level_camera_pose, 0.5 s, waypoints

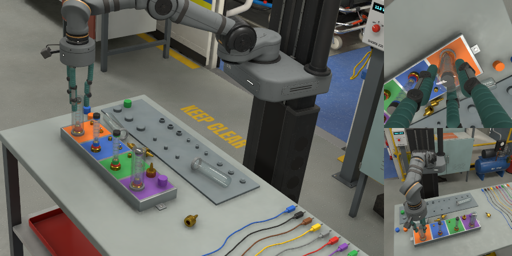R -265 847 1580, 0 100 0, -75 0 66, 37. Base. Camera 990, 5 50 87, 100 -9 0
R434712645500600500425500566037 B500500500

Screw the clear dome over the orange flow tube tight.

R434712645500600500481500598029
